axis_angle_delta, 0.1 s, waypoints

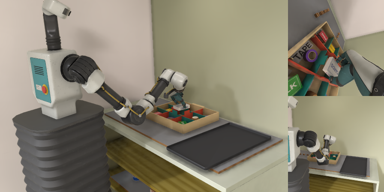R 608 -242 106, 47 -14 -87, 26 96 -1, 32, tips 15 15 124, 14 78 125, 7 45 63, -10 43 56, -22 42 51. Base. Camera -748 -1301 689, 68 68 -29, 69 -72 -6

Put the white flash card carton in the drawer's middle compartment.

position: 0.8 1.6 0.1; rotation: 0.02 0.00 1.00 5.9; gripper: 1.7; thumb: 0.1 1.2 -0.2; index: 0.2 -1.2 -0.2; middle: 0.0 0.0 0.0; ring: 0.1 -0.1 0.1; little: 0.1 -0.1 0.0
base: 0.0 0.0 0.0
